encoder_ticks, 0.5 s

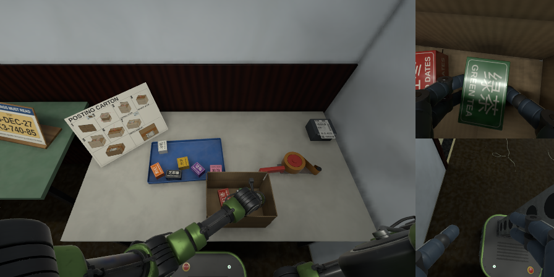R joints -106 -58 125 30 -100 -13, -37 -286 115, -59 2 -81, -19 97 15, 67, tips 0 -43 145, 12 41 146, -12 41 147. L joints -56 9 73 3 -45 139, 406 -175 43, 36 15 -92, 6 -99 -13, 45, tips 0 32 146, 12 -30 146, -12 -30 146. Torso joints 724. Base. Head 0 55. Camera 104 -3 959, 57 0 -82, 0 -100 0
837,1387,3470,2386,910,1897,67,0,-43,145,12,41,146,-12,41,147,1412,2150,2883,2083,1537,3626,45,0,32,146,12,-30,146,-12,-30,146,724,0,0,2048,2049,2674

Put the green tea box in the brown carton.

843,1387,3470,2383,908,1892,68,0,-43,145,12,42,146,-12,42,147,1412,2154,2857,2087,1563,3621,31,0,27,145,12,-27,146,-12,-26,146,724,0,0,2048,2050,2674
